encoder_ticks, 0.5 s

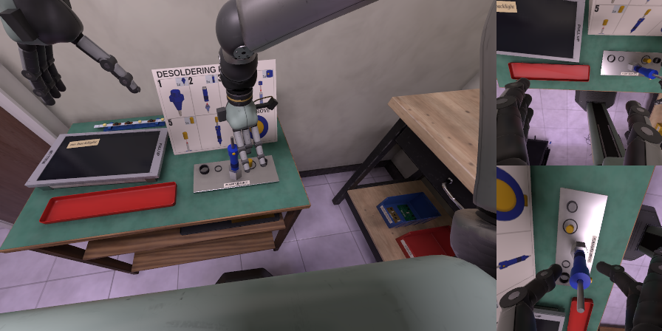R joints 133 7 -130 102 -49 35 -12, 506 -32 172, 0 0 -100, -97 -26 0, 47, tips 0 -33 145, 23 100 132, 0 31 146, -23 102 129. L joints 156 28 -137 96 -81 53 -132, 498 257 372, 0 0 -100, 0 -100 0, 126, tips 0 76 145, 23 -74 147, 0 -74 147, -23 -74 147. Torso joints 643. Camera 127 -7 580, 58 -7 -81, -11 -99 0
3566,2125,571,3212,1494,2451,1914,47,0,-33,145,23,100,132,0,31,146,-23,102,129,3818,2372,487,3144,1130,2646,545,126,0,76,145,23,-74,147,0,-74,147,-23,-74,147,643

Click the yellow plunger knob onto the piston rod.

3409,2169,584,3158,1433,2329,1674,47,0,-33,145,23,104,128,0,32,146,-23,102,129,3820,2373,487,3145,1129,2646,545,126,0,76,145,23,-74,147,0,-74,147,-23,-74,147,643
